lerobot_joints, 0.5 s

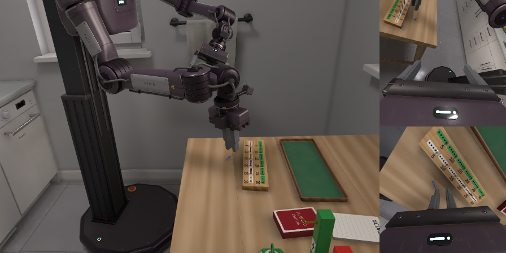R joints 18 3 18 77 -52 -89 -24, 542 -285 59, 10 3 -99, 84 -54 7, 15. L joints 51 47 -69 98 -62 20 -124, 402 42 173, -24 -75 -62, -91 -5 40, 110. Torso joints 834. Camera 619 -1030 489, -23 87 -44, 97 23 -6
{"right_j1.pos": 18.3, "right_j2.pos": 2.6, "right_j3.pos": 17.9, "right_j4.pos": 76.9, "right_j5.pos": -51.6, "right_j6.pos": -89.5, "right_j7.pos": -23.6, "right_grip.pos": 13, "left_j1.pos": 50.8, "left_j2.pos": 47.4, "left_j3.pos": -68.8, "left_j4.pos": 98.0, "left_j5.pos": -61.9, "left_j6.pos": 20.3, "left_j7.pos": -123.6, "left_grip.pos": 100, "t1.pos": 833.6}

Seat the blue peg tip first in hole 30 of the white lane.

{"right_j1.pos": 19.5, "right_j2.pos": 5.1, "right_j3.pos": 10.7, "right_j4.pos": 69.1, "right_j5.pos": -53.0, "right_j6.pos": -88.5, "right_j7.pos": -27.8, "right_grip.pos": 13, "left_j1.pos": 50.7, "left_j2.pos": 47.4, "left_j3.pos": -68.8, "left_j4.pos": 98.1, "left_j5.pos": -61.9, "left_j6.pos": 20.3, "left_j7.pos": -123.6, "left_grip.pos": 100, "t1.pos": 833.6}
